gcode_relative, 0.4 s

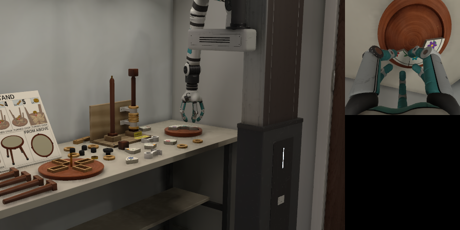R 490 -182 824, 0 0 -100, 89 -46 0, 51, tips 0 -33 147, 32 -10 147, 19 27 147, -19 27 147, -32 -10 147. Camera -1083 1571 1260, 69 -70 -17, -71 -70 1

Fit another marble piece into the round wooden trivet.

G91 G1 X-29.6 Y87.0 Z0.9 A-0.1 B0.0 C-4.5 S51.5
